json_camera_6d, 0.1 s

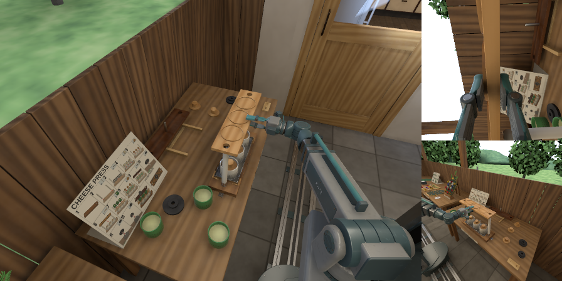R 178 -93 1063, -93 -23 28, 4 69 72, 20. Base. Camera 1030, -1 -68 -73
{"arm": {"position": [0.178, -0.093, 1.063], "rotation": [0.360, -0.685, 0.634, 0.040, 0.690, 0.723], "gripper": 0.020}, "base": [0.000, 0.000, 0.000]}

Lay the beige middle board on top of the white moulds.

{"arm": {"position": [0.178, -0.090, 1.066], "rotation": [0.360, -0.684, 0.634, 0.031, 0.688, 0.725], "gripper": 0.000}, "base": [0.000, 0.000, 0.000]}
